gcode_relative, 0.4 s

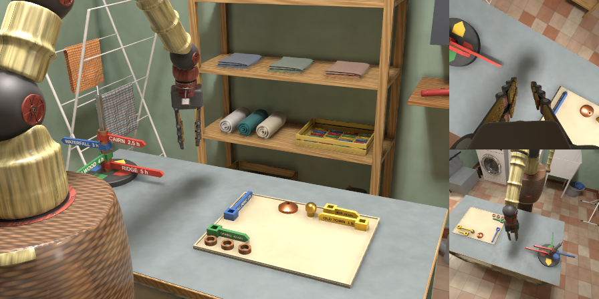R 707 -153 1002, 15 5 -99, 23 -97 -1, 33. Base. Camera -784 -541 1619, 90 17 -39, 17 -99 -4

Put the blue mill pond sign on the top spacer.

G91 G1 X-27.7 Y-92.4 Z-47.5 A-1.2 B6.0 C-21.1 S31.8
